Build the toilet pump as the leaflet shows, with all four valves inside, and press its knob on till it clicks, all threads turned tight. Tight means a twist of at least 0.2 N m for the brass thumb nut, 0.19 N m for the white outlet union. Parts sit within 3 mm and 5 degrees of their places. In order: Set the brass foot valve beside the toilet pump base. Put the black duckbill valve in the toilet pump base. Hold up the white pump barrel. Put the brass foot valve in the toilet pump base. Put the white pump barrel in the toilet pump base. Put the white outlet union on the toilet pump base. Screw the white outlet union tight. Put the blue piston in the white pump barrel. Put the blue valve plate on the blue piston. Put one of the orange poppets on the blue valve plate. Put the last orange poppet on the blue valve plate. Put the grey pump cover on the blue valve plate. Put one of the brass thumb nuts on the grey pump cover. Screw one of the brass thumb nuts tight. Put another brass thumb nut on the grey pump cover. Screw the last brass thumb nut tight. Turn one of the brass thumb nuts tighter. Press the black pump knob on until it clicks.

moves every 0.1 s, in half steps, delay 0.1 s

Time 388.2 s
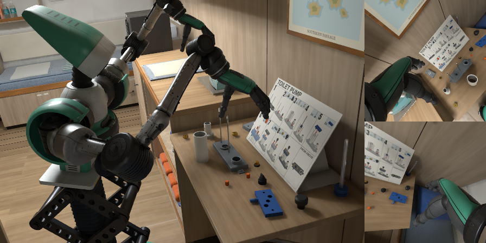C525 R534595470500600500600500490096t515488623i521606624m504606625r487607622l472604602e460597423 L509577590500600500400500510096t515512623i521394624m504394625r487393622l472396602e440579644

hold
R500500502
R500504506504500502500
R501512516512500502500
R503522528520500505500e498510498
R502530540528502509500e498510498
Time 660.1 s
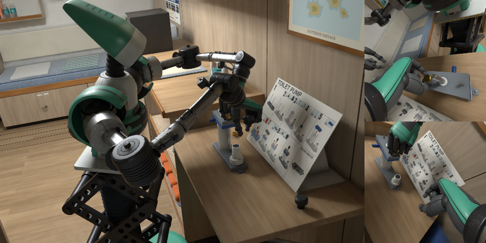C525 R539623498501600500571499570010t515529624i515565625m507543574r490540566l478539559e464600424 L533638557499600501565500576010t515470624i516435625m507455570r490458562l479459556e501597637

Lt496488497i505512496
Lt496487498i505513497
Lt497486498i504513497
L500500500t498486498i502513497
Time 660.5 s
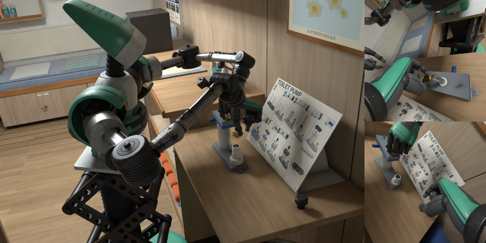C525 R539623498501600500571499570010t515529624i515565625m507543574r490540566l478539559e464600424 L533638557499600501565500576008t510468624i522436625m507455570r490458562l479459556e501598637

Lt500487498i500513497
Lt497497500i503503500
Lt496500500i504501500
Lt495502500i504499499
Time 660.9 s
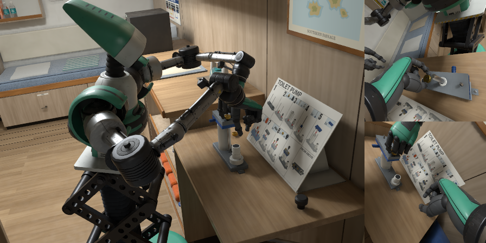C525 R539623498501600500571499570010t515529624i515565625m507543574r490540566l478539559e464600424 L533638557499600501565500576002t503464624i528439626m507455570r490458562l479459556e501597637

Lt499504500i501497499
Lt505507500i494493500
Lt513508500i487492500
Lt516506500i485494500
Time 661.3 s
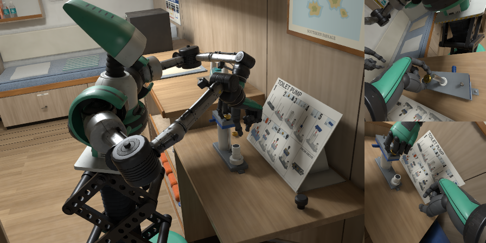C525 R539623498501600500571499570010t515529624i515565625m507543574r490540566l478539559e464600424 L533638557499600501565500576010t503469624i527435625m507455570r490458562l479459556e501598637

Lt512502499i490500499
Lt506495499i496506499
Lt502489498i501511498
Lt500488498i501513498
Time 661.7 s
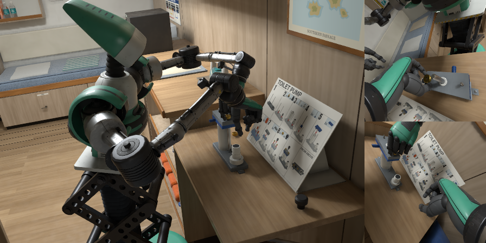C525 R539623498501600500571499570010t515529624i515565625m507543574r490540566l478539559e464600424 L533638557499600501565500576013t517472624i515433625m507455570r490458562l479459556e501598637

Lt498490498i502511498
Lt497490497i502511497
Lt496489497i504511497
Lt496488497i505512497
Lt495487498i505512497
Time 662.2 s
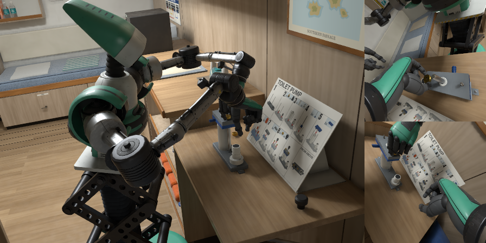C525 R539623498501600500571499570010t515529624i515565625m507543574r490540566l478539559e464600424 L533638557499600501565500576010t514470624i517435625m507455570r490458562l479459556e501598637

Lt496486498i504513497
Lt498486498i503514497
Lt500486498
Li500513497
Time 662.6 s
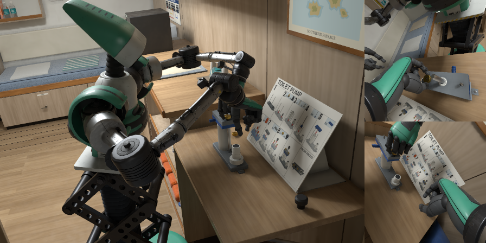C525 R539623498501600500571499570010t515529624i515565625m507543574r490540566l478539559e464600424 L533638557499600501565500576005t506466624i525437625m507455570r490458562l479459556e501598637

Lt496499499i503501499
Lt495502499i504499499
Lt496504500i502497500
Lt502506500i497495500
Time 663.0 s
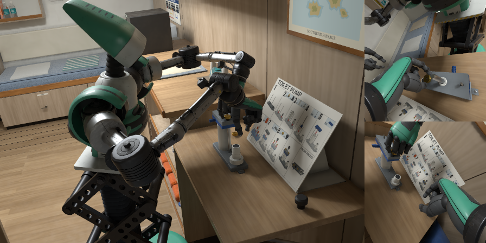C525 R539623498501600500571499570010t515529624i515565625m507543574r490540566l478539559e464600424 L533638557499600501565500576003t500465623i531439625m507455570r490458562l479459556e501598637

Lt510508500i490493500
Lt516507500i485493500
Lt514504500i488497500
Lt509498499i494503499
